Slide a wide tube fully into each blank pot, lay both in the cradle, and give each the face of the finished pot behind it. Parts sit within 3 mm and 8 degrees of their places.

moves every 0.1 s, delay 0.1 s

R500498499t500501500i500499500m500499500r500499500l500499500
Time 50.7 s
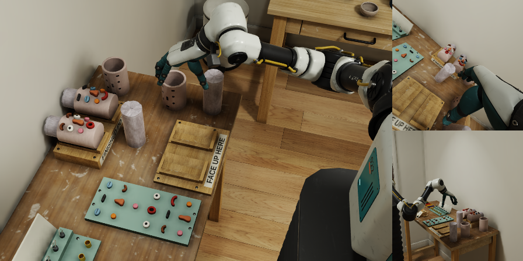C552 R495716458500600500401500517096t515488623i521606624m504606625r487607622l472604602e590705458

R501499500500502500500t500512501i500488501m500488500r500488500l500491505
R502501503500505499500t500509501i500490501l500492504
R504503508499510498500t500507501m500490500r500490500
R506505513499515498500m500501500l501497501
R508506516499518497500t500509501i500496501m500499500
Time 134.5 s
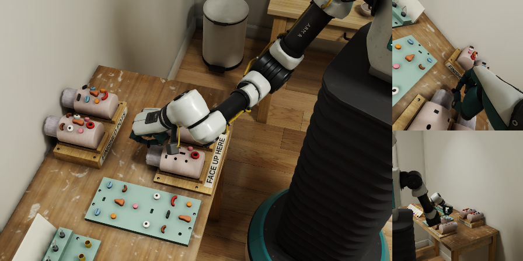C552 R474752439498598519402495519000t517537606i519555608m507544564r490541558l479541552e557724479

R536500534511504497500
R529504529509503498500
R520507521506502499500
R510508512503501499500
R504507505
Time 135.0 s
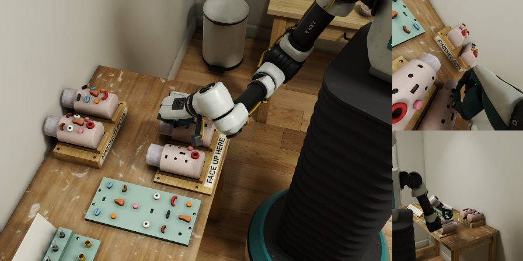C552 R491753456503594535403494525000t517537606i519555608m507544564r490541558l479541552e567727490

hold
hold
R500498499
hold
R500499499500501501500
R501499499499501502500
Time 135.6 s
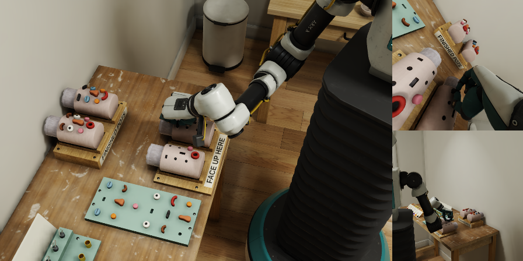C552 R492755458504593535403495525000t517537606i519555608m507544564r490541558l479541552e568727491

R501499499498501503500
R501500500497501503500
R501501500498501502500
R501501501
R501502501
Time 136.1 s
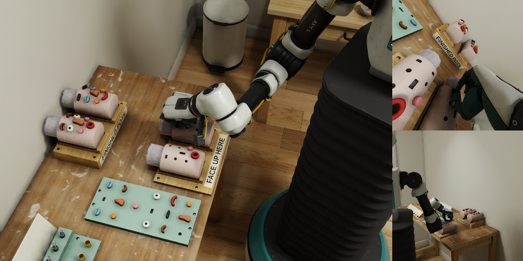C552 R491756458501595532404492527000t517537606i519555608m507544564r490541558l479541552e569727493

R501502501
R501502501
R501500500
hold
hold
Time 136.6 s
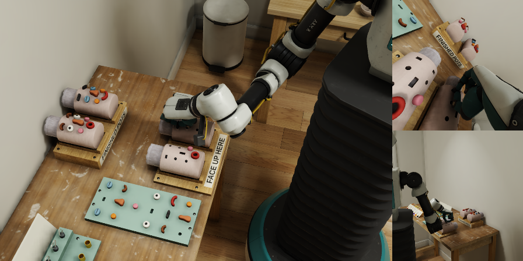C552 R492757458501595532404492527000t517537606i519555608m507544564r490541558l479541552e569727494

hold
hold
R500499498
hold
R500499498t501503499r500501500
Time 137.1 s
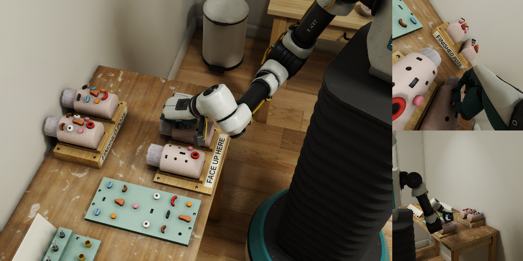C552 R491757458501595532404492527000t517537606i519555608m507544564r490541558l479541552e569727493

hold
hold
hold
hold
hold
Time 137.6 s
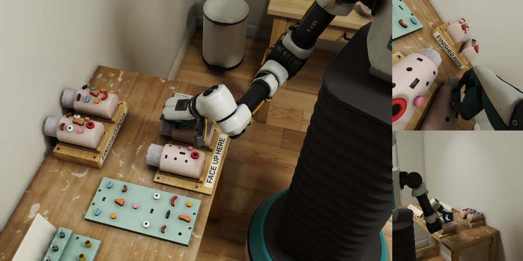C552 R491757458501595532404492527000t517537606i519555608m507544564r490542558l479541552e569727493

hold
hold
hold
R501499500
R501500500
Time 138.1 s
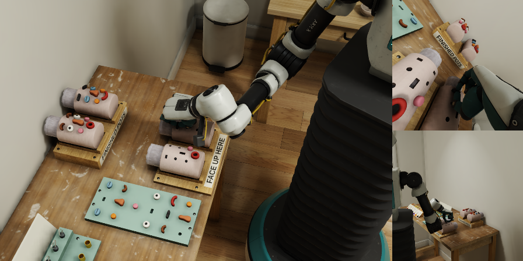C552 R491758458501595532404492527000t517537606i519555608m507544564r490542558l479541552e569727493

R500500500
R499499500t501503499i500497498
Rt500501500i500499500
Rt500499500i500501500
R500499499t500497500i500504500
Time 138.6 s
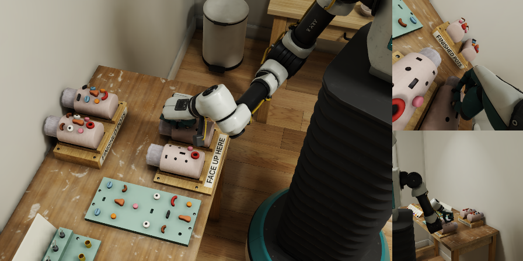C552 R491758458501595532404492527000t518536606i519555608m507544564r490542558l479541552e569727494

Rt500496501
Rt500498500
R501498499t500500499i500502500m500500503r500500502l500499502
R500495497t500501500
R500491495m500499505r500499504l500499504
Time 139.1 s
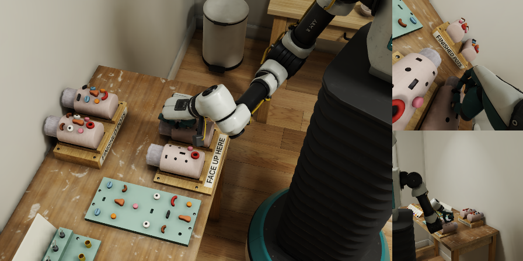C552 R491758458501595532404492527003t517534606i519559608m507544566r490542559l478540553e569727493

R499488492i499501500m500499505r500499504l500499504
R499488487499499500500t500499500m500500505r500499504l501499504
R497489475497498500500m500500504r500499503
R496492463496497500500r500500502l500500502
R495496453495495501500r500500502l500500501
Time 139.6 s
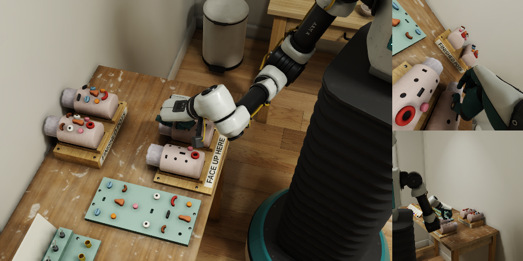C552 R490753450501596529404493525003t517534606i518561608m507543573r490541564l479539558e568727487

R495501449494494501500l500500501
R495505447493494501500
R495507448493494501500
R495509449493494500500
R495510450493494500500
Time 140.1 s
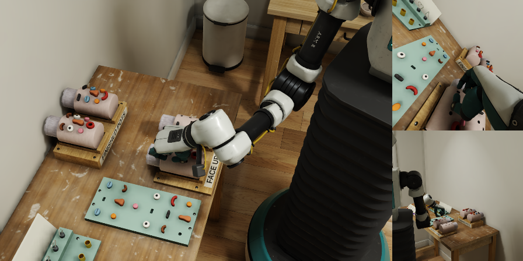C552 R486755423497598519401494516004t517533606i518561608m507543574r490541566l479539560e569728465

R495512449492494501500
R496514450492494501500
R496516451493494501500
R496518453493494501500
R496520460494495501500
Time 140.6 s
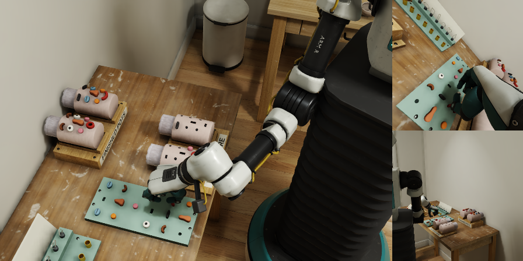C552 R483763396495600506400495506004t517533606i518561608m507543574r490541566l479539560e569724448

R498520470495496500500
R499517484
R500513494
R501506499
hold
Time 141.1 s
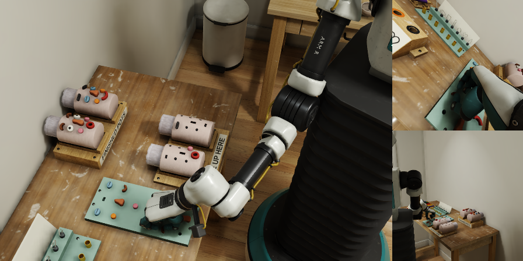C552 R482773384495600501400495502004t517533606i518561608m507543574r490541566l479539560e566719440

hold
hold
hold
R501498501
R501498502
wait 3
R502503500500499500500
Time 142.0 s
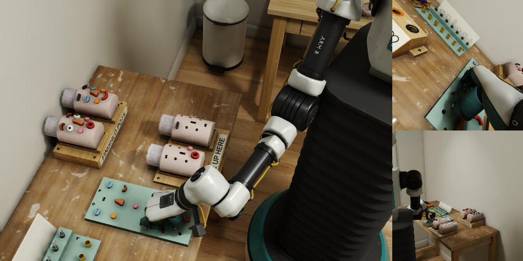C552 R482773385495600500400495502004t517533606i518561608m507543574r490541566l479539560e566720440

R503507501500498500500
R502506501
R501503501
R501500500
hold
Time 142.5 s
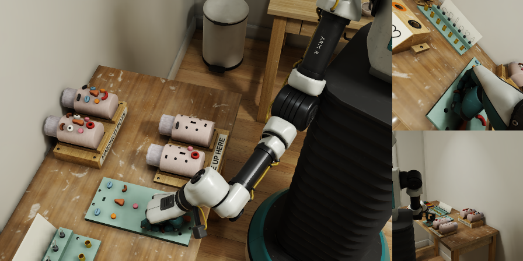C552 R482776385495600500400495500004t517533606i518561608m507543574r490541566l479539560e566720441

Rt500505500i501495500
hold
Ri501495500
Rt500497500i500499500
Rt500500498i500498498m500500499r500500499l500500499
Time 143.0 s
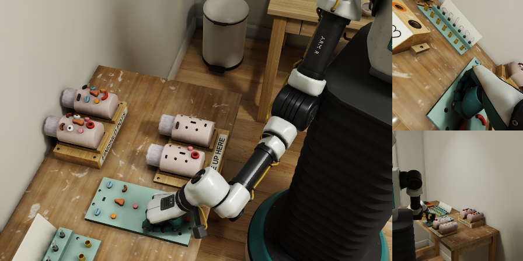C552 R482776385495600500400495500000t517536607i519556608m507543574r490541566l479539560e566720441

Rt500502498i500497498m500500497r500500497l501500497
hold
Rt501503499m500500497r500500497l501501497
Ri501497499m500500497r500500497
R501495500t501503499m500500497l500500498
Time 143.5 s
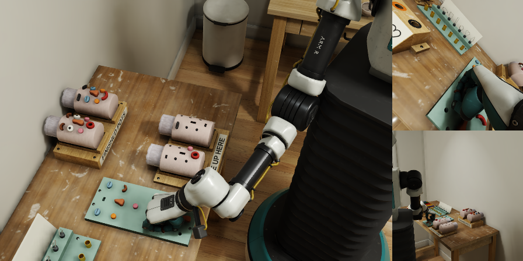C552 R482776385495600500400495500000t517536605i519555607m507543570r490541562l479539556e566720441

R501491500m500500497r500500497l500500498
R501488501t500504499i500497499m500500497l500501498
R502486503501500500500r500501498
R502482513504501499500m500501498l500501499
R501477524509501498500
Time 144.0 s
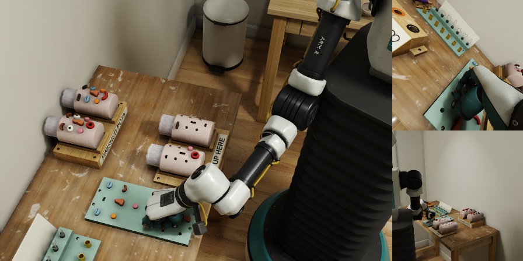C552 R482771386495600501400495500000t518536606i519555608m507543566r490541559l479541553e567720441

R500477535513502496500r499501499
R500477542516503495500
R501479546518503494500
R501479546518502494500
R501479546518502495500
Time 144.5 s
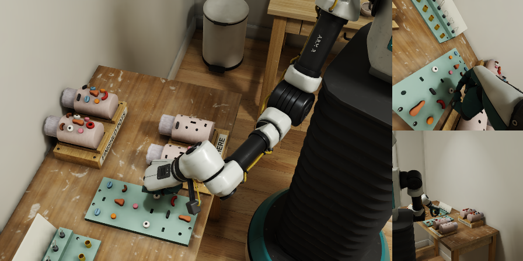C552 R482760407504596527400503504000t517536606i519555608m507544565r490542558l478541553e565722446

R501481545517503495500
R502488539515503496500
R502496531511502497500
R502502520506501498500
R502504510
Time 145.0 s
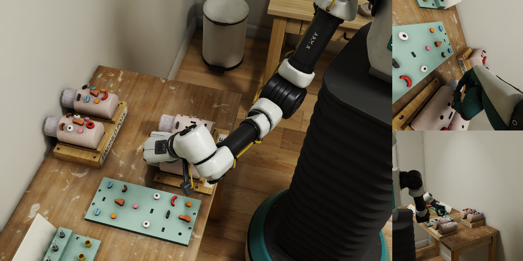C552 R483755428512586549401509509000t517536606i519555608m507544565r490542558l478541553e561723453

R502503503
hold
hold
hold
R501500500500500501500
R502501501499500502500
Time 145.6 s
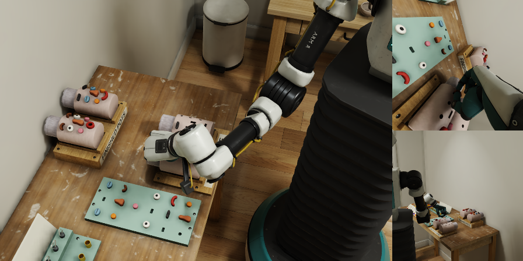C552 R483756429513586549401509509000t517536606i519555608m507544565r490542558l478541553e561723455

R502502502499500502500
R502502502499500502500
R502502502
hold
hold
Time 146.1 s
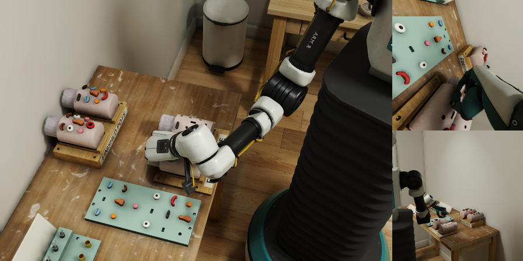C552 R483758430510587548401507509000t517536606i519555608m507544565r490542558l478541553e562724457

R501499500
hold
hold
R501499501
R501500501
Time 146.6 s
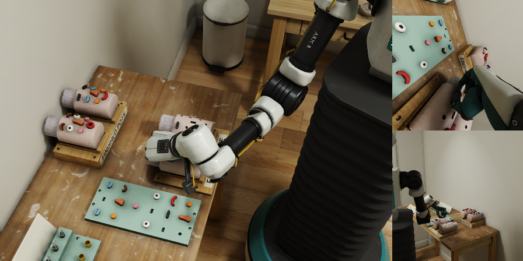C552 R483758430510587548401507509000t517536606i519555608m507544565r490542558l478541553e562724457

R501500501
R500499500t500503498i500498499
Rt500501500i500499500
R500498500t500499500i500501500
Rt500497500i499503500
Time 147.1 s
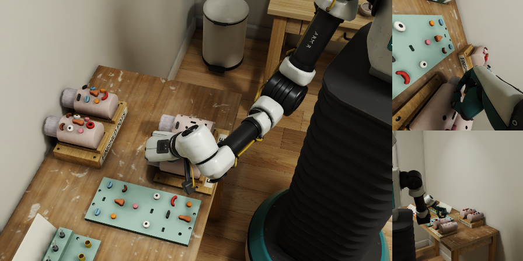C552 R483759430510587548401507509000t517536606i519555608m507544565r490542558l478541553e562724457

Rt500497500
Ri500502500
Rt501500500i500503500m500499503r500500502l500500502
R501494498m500500506
R500490496t500501500m500500506r501497504l501498503
